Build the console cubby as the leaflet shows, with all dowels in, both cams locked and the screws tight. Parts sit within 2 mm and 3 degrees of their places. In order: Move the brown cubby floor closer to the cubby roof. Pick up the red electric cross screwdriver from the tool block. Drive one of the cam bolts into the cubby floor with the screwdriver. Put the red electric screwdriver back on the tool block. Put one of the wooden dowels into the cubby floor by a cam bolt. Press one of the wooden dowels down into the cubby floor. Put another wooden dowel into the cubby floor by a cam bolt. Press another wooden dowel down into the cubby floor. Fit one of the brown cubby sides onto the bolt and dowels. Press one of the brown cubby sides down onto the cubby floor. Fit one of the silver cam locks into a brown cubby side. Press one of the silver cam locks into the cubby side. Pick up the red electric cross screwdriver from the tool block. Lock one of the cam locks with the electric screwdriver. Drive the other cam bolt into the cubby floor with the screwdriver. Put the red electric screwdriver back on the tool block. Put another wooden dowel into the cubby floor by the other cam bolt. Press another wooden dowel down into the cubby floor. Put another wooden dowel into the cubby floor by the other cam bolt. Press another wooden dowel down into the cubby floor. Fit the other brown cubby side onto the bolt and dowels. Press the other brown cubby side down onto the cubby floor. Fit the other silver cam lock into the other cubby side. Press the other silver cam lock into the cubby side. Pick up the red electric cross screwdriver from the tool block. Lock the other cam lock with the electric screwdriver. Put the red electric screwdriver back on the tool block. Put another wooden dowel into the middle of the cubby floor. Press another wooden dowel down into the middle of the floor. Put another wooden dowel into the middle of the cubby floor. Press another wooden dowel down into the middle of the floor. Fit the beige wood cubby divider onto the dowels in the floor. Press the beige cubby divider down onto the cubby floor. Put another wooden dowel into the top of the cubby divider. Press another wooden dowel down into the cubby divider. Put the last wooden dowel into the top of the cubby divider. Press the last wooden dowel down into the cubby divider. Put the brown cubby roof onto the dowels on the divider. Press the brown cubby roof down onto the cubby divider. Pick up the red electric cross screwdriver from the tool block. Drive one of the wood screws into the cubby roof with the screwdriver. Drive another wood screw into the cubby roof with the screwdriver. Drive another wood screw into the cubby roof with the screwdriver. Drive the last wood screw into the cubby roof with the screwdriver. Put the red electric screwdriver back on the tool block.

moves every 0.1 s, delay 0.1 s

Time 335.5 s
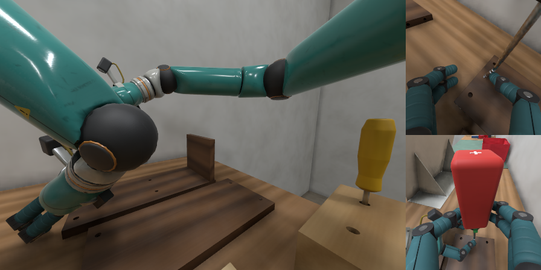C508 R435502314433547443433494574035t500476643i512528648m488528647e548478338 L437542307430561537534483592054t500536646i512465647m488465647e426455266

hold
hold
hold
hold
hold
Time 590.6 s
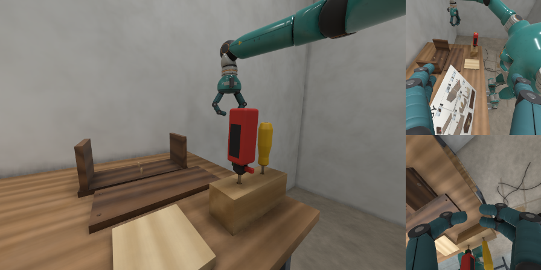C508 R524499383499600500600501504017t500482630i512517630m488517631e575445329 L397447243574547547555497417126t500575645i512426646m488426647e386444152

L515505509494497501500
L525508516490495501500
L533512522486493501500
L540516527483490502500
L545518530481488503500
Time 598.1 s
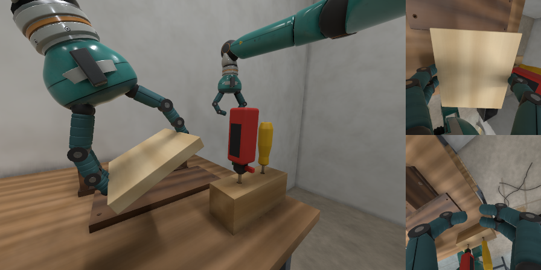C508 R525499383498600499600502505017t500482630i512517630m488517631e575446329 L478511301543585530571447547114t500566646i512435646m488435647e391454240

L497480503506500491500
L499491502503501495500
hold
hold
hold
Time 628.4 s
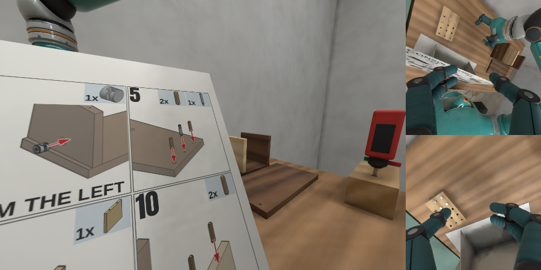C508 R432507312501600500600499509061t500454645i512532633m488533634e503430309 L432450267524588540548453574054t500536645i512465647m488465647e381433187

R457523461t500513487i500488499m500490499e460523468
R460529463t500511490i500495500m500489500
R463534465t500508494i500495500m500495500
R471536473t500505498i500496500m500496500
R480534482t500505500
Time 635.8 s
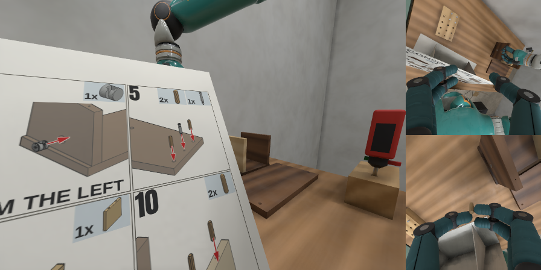C508 R482505336500600500600500506001t500490629i512509631m488508630e552425323 L432450267525588540548453574054t500536645i512465647m488465647e381433187

R552495535
R552495534
R552496533e537511493
R552498534e534515494
R551501533500501499500
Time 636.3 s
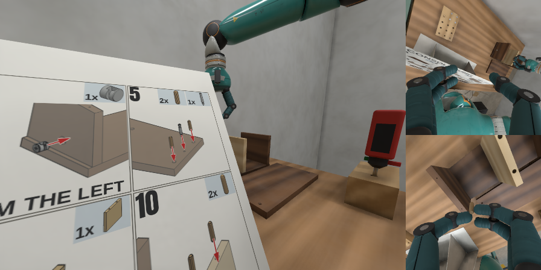C508 R511502355500600500600500505001t500490629i512509630m488508630e577433322 L432450267525588540548453574054t500536645i512465647m488465647e381433187

R543508527
R532514520
R517516511
R505516504
R499510500
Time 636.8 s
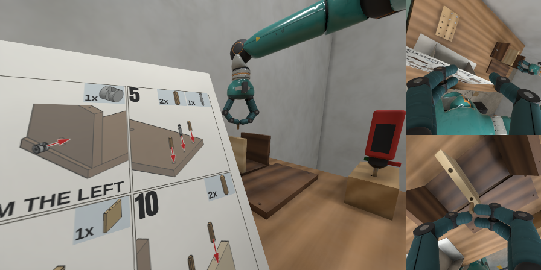C508 R531507367500600500600500504001t500490629i512509630m488508630e588440320 L432450267525588540548453574054t500536645i512465647m488465647e381433187

hold
hold
R500500500
hold
R499503499498500500500
R498505498497500500500
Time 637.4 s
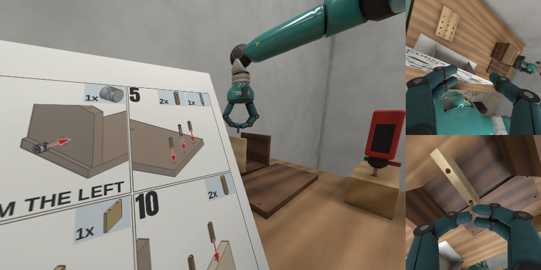C508 R531510368501600500600499504001t500490629i512509630m488508630e588441321 L432450267525588540548453574054t500536645i512465647m488465647e381433187

R499506499497500500500
R500506500
R500506499
R500505499
R500504500
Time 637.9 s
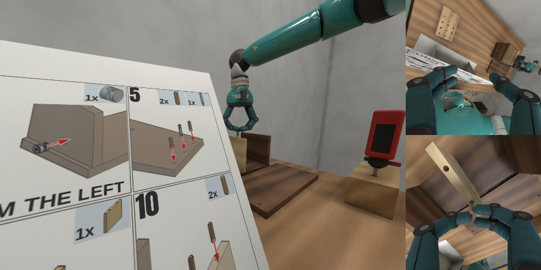C508 R531513367501600496600500504001t500490629i512509630m488508630e586442322 L432450267524588540548453574054t500536645i512465647m488465647e381433187

R500503500
R500504500
R500504500
R500503500
hold
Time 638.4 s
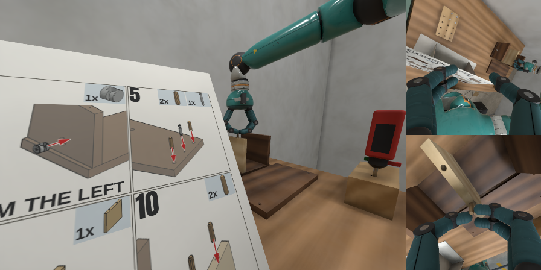C508 R531515367501600496600500504001t500490629i512509630m488508630e586442322 L432450267525588540548453574054t500536645i512465647m488465647e381433187

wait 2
Rt500499500i500501500m500501500
Rt500497500i500503500m500504500
Rt500494500i500506500m500507500
Rt500494500i500507500m500507500
hold
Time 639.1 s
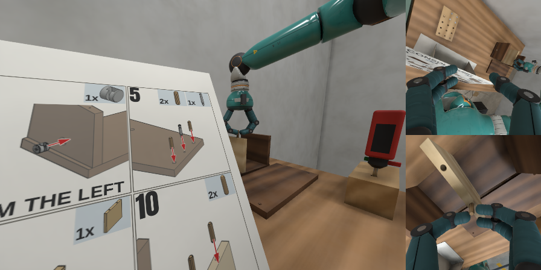C508 R531516367500600496600500504010t500486629i512513630m488513630e586442322 L432450267525588540548453574054t500536645i512465647m488465647e381433187

hold
hold
hold
R500497500
R500492500501500500500
R501489501503500501500
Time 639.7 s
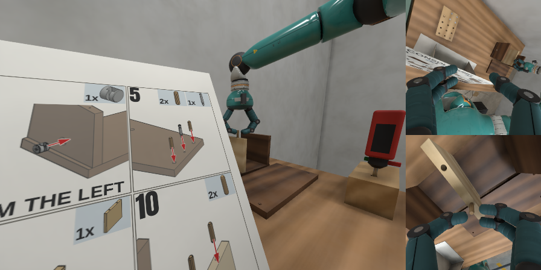C508 R531515367501600497600500504016t500483629i512517630m488517630e586442322 L432450267525588540548453574054t500536645i512465647m488465647e381433187

R504489502503500501500
R508492504502500500500
R510497506
R509502505
R505506503
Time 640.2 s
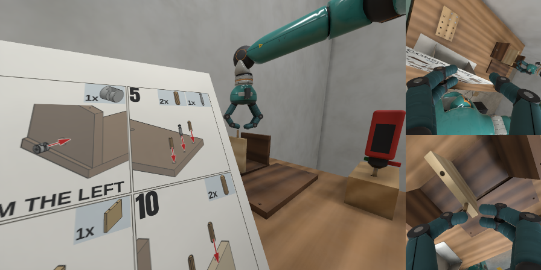C508 R534511369500600500600500504016t500483629i512517630m488517630e589442320 L432450267525588540548453574054t500536645i512465647m488465647e381433187

R502508501
R500508500
R501510500t500499501
R501511500t500498502
R502512500t500498504
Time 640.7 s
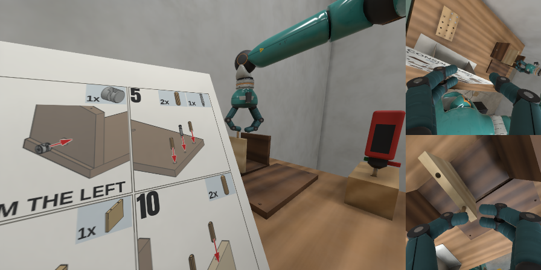C508 R535514370499600501600501504015t500484626i512517630m488517630e590443320 L432450267525588540548453574054t500536645i512465647m488465647e381433188

R502514500t500497505e496499502
R503515500t500496506
R503515500t500495507
R504517500t500494508
R505518500t500492509
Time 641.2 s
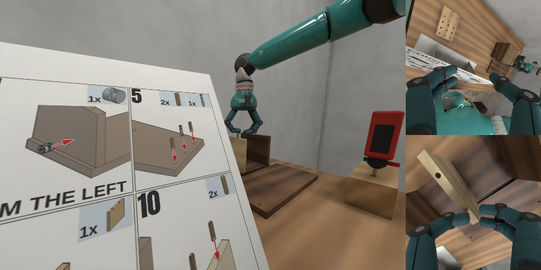C508 R534516370498600501600502505013t500486624i512517630m488517630e589443321 L432450267525588540548453574054t500536645i512465647m488465647e381433188

R505519500t500491510
R505520500t500490511
R505520500t500489511
R505521500t500488512
R506521500t500486513
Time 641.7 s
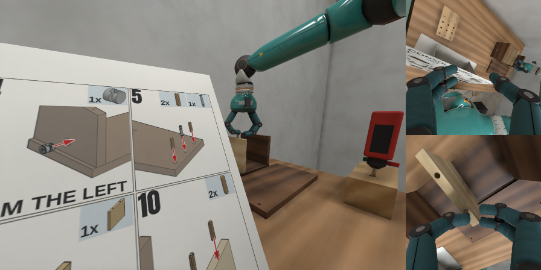C508 R534517370497600502600503505012t500487624i512517630m488517630e589443321 L432450267525588540548453574054t500536645i512465647m488465647e381433188

Rt500485514
Rt500484515
Rt500483515
Rt500482515
Rt500482515
Rt500482515
R504521500
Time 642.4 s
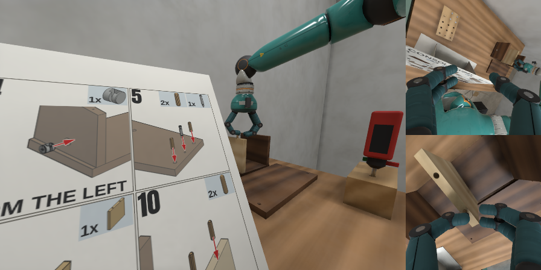C508 R534517370497600502600503505013t500486626i512517630m488517630e590443321 L432450267525588540548453574054t500536645i512465647m488465647e381433188

R504522500t500481514
R504523500
Rt500480514
hold
Rt500479514
hold
Rt500478514
hold
R504519500
R504515500
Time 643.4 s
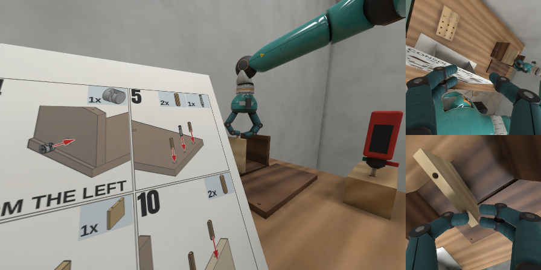C508 R534517370496600502600504504014t500485625i512517630m488517630e590444321 L432450267525588540548453574054t500536645i512465647m488465647e381433188

R503507500t500479514 L500500504499499500500
R501497500 L500500503498498499500
R499492500
R498491500 L499501501499498500500
R499493500t500503499
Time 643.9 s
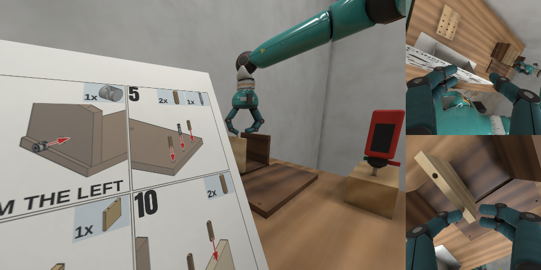C508 R535514369498600500600502504030t500469637i512517630m488517630e590443320 L432450267524589539547454576054t500536645i512465647m488465647e381432188

Rt500515492
Rt500516491
hold
hold
Rt500502499
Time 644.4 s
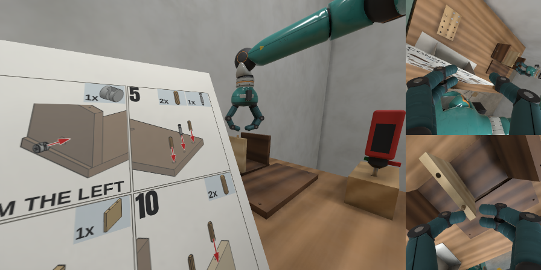C508 R535512369500600500600500504019t500480631i512517630m488517630e590442320 L432450267524589539546454576054t500536645i512465647m488465647e381432188

hold
R500502500
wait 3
Lt500502501i500498501m500498501
Lt500511503i500489502m500489502
Lt500525503i500480502m500477502
